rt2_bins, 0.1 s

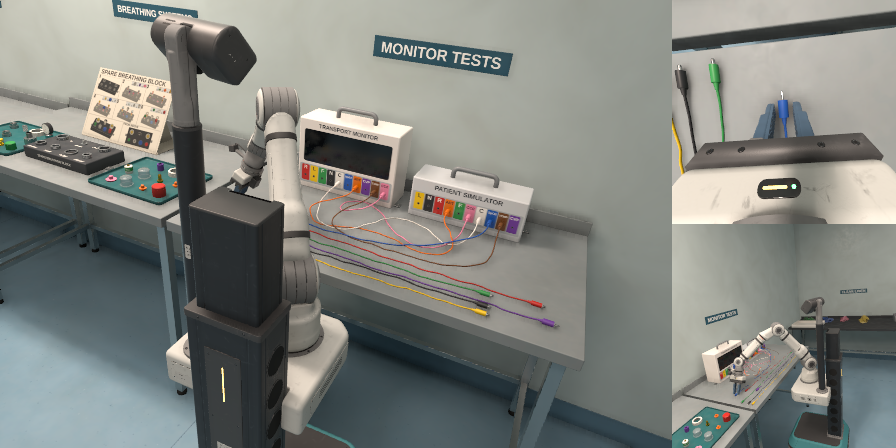R 493 439 840, 1 42 -91, 100 -4 -1, 25. Base. Camera -748 -417 1557, 82 32 -47, 40 -91 7

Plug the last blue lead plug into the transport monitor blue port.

0 128 128 127 128 128 128 198 128 128 128
